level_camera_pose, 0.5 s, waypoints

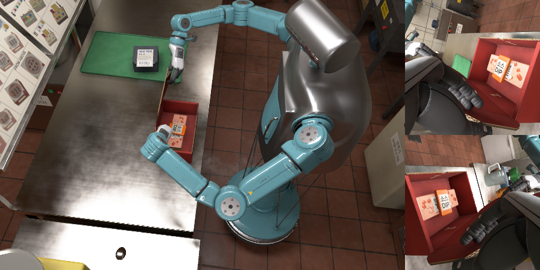R -87 1068 973, -42 90 -14, 23 -4 -97, 27, tips 14 22 124, 21 55 126, 4 71 125. L -119 1069 657, -37 90 23, -43 5 -90, 25, tips 14 -23 125, 21 -59 125, 4 -68 125. Base. Camera 2115, 4 84 54, 100 -4 0
R478767493458590486523496403027t500500500i500500500m500500500 L470767414463590523457505410025t500500500i500500500m500500500 B500500500

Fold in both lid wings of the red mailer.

R485769486454588490491484402002t502518496i499490496m500495499 L479769420458588520488517402017t501492499i500507499m500502499
